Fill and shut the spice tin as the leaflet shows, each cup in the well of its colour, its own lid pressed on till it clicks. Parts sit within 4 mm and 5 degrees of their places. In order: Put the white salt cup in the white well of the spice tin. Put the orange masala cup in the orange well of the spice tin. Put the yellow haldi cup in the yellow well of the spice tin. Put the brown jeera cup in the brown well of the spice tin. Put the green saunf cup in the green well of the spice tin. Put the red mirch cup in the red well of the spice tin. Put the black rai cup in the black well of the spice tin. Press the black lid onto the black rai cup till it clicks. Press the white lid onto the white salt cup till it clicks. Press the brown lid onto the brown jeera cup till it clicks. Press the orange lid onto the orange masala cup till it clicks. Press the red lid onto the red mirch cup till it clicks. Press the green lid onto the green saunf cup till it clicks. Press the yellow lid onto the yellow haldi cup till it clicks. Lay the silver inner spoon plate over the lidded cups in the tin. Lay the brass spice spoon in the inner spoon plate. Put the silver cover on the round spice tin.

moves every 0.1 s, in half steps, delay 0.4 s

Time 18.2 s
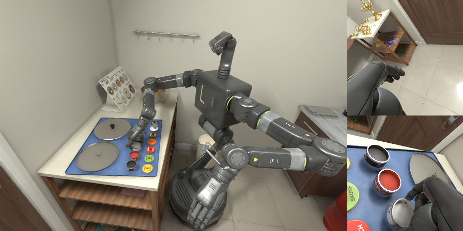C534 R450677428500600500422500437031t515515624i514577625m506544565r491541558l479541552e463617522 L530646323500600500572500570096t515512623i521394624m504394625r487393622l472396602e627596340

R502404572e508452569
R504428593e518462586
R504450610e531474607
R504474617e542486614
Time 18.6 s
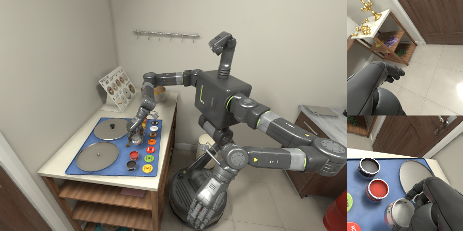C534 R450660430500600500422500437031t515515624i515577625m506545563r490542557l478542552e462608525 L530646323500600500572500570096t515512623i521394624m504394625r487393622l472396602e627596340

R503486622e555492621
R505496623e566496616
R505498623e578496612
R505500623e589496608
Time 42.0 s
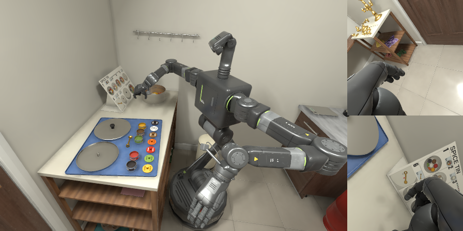C534 R440649529499590543400500497041t515508624i515585626m506544574r490540566l478540560e496599582 L530645323500600500572500570096t515512623i521394624m504394625r487393622l472396602e627596340

R526516396500460500500
R526530399498462499500e451510444
R526542403498464499500
R520560422500470500500
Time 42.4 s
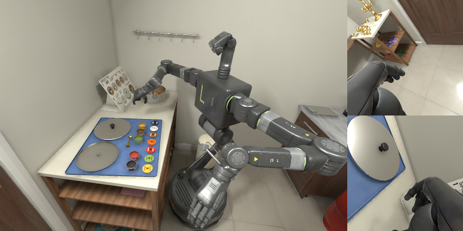C534 R442649511488591541404500473041t515508624i515585626m506544574r490540566l478540560e487599574 L530645323500600500572500570096t515512623i521394624m504394625r487393622l472396602e627596340

R513570446500478500500
R507562473
R501540491498496499500
R500518500
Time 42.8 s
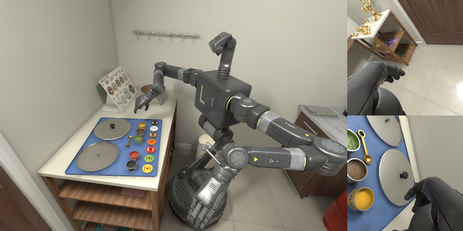C534 R448654488477590536416500446041t515508624i515585626m506544574r490540566l478540560e477602563 L530645323500600500572500570096t515512623i521394624m504394625r487393622l472396602e627596340

hold
hold
R500500500
hold
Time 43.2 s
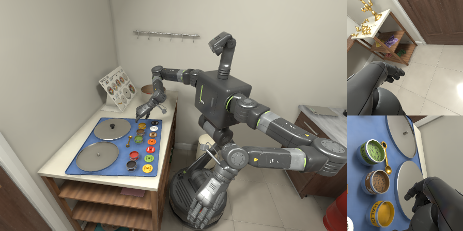C534 R450666480474590534422501437041t515508624i515585626m506544574r490540566l478540560e473608557 L530645323500600500572500570096t515512623i521394624m504394625r487393622l472396602e627596340

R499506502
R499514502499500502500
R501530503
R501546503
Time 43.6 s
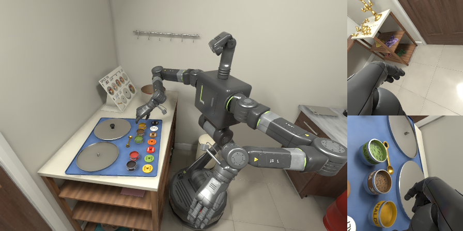C534 R450667480474591533422501437041t515508624i515585626m506544574r490540566l478540560e473608557 L530645323500600500572500570096t515512623i521394624m504394625r487393622l472396602e627596340

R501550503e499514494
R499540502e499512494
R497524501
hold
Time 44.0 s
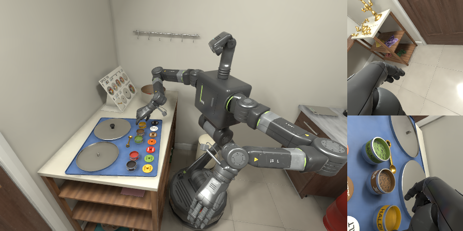C534 R450670480473590533422500437041t515508624i515585626m506544574r490540566l478540560e474610557 L530645323500600500572500570096t515512623i521394624m504394625r487393622l472396602e627596340

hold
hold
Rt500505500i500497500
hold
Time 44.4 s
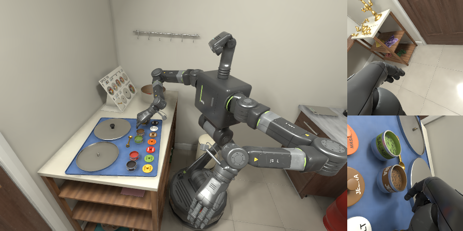C534 R450678480473591533422500437041t515508624i515585626m506544574r490540566l478540560e473612556 L530645323500600500572500570096t515512623i521394624m504394625r487393622l472396602e627596340

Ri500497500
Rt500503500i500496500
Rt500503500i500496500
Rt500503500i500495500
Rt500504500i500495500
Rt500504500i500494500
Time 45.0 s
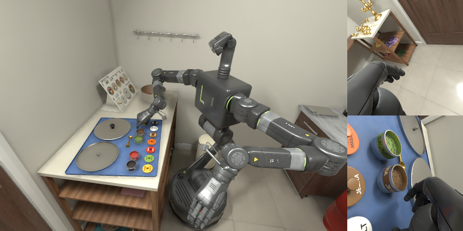C534 R450678480473591533422500437035t515513624i515582626m506544574r490540566l478540560e474613556 L530645323500600500572500570096t515512623i521394624m504394625r487393622l472396602e627596340

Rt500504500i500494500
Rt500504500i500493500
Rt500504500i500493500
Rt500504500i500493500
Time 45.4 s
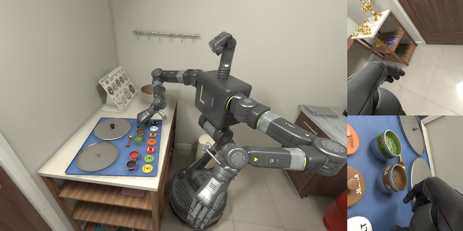C534 R450678480473591533422500437028t515517624i515576626m506544574r490540566l478540560e474613556 L530645323500600500572500570096t515512623i521394624m504394625r487393622l472396602e627596340

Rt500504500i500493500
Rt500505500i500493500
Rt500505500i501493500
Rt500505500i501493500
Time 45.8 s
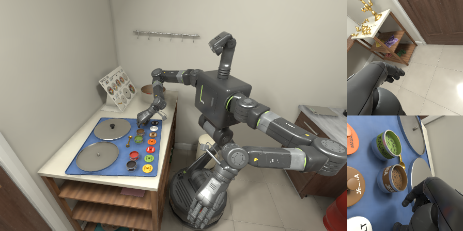C534 R450678480473591533422500437020t515521624i515569626m506544574r490540566l478540560e474613556 L530645323500600500572500570096t515512623i521394624m504394625r487393622l472396602e627596340

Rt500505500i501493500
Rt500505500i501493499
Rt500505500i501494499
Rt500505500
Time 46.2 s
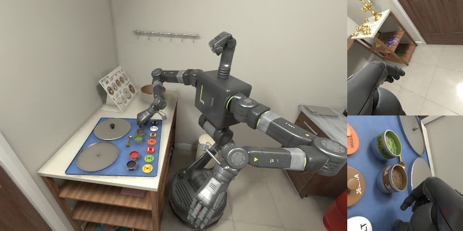C534 R450678480473591533422500437011t515526625i516560626m506544574r490540566l478540560e474613556 L530645323500600500572500570096t515512623i521394624m504394625r487393622l472396602e627596340

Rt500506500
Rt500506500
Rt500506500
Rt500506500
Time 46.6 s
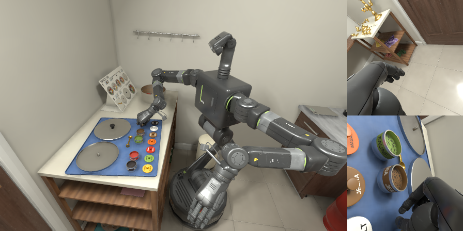C534 R450678480473591533422500437000t515533625i517552626m506544574r490540566l478540560e474613556 L530645323500600500572500570096t515512623i521394624m504394625r487393622l472396602e627596340

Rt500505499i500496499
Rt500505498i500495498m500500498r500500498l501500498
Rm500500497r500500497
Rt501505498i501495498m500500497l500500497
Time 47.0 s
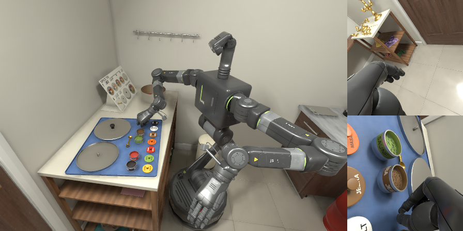C534 R450678480473591533422500437000t515539625i517551626m506544574r490540566l478540560e474613556 L530645323500600500572500570096t515512623i521394624m504394625r487393622l472396602e627596340

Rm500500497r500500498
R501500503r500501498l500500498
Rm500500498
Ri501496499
